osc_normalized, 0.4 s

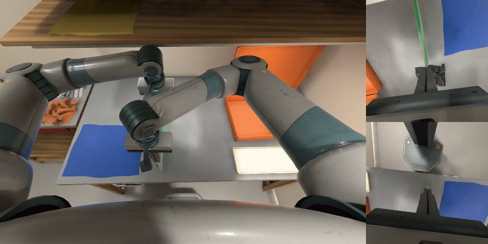R 304 98 991, -1 0 -100, 1 100 0, 2. L 545 96 991, 13 0 -99, 2 100 0, 2. Base. Head 0 58. Camera 125 2 1535, 53 0 -85, 0 -100 0

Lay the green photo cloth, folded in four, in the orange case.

[0.001, -0.144, -0.094, 0.000, 0.000, 0.000, 1.00, 0.000, -0.143, -0.096, 0.000, 0.000, 0.000, 1.00, 0.000, 0.000, 0.000, 0.000, 0.000]
